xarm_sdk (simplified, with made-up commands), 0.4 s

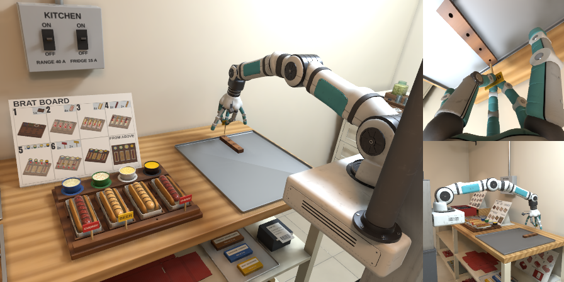R 844 -93 102, 20 0 -98, 98 1 20, 1, tips 0 -6 145, 93 -30 143, 6 8 147, -6 7 148, -92 -30 144. Base. Camera -286 756 688, 74 -51 -44, -53 -84 9
arm.set_servo_cartesian([843.6, -93.5, 102.1, 168.7, -0.1, 90.5])
arm.set_gripper_position(3)
arm.move_thumb(0.0, -5.8, 145.3)
arm.move_index(92.9, -30.1, 143.4)
arm.move_middle(5.8, 7.7, 146.6)
arm.move_ring(-5.8, 7.2, 147.9)
arm.move_little(-91.8, -29.7, 144.0)
base.move(0.0, 0.0, 0.0)

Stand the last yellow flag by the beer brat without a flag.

arm.set_servo_cartesian([805.4, -45.5, 138.7, 168.8, -0.1, 90.5])
arm.set_gripper_position(0)
arm.move_thumb(0.0, 7.6, 136.6)
arm.move_index(90.0, -28.9, 144.6)
arm.move_middle(-3.4, -5.5, 136.1)
arm.move_ring(4.9, -6.9, 137.0)
arm.move_little(-88.7, -29.4, 144.9)
base.move(0.0, 0.1, 0.0)
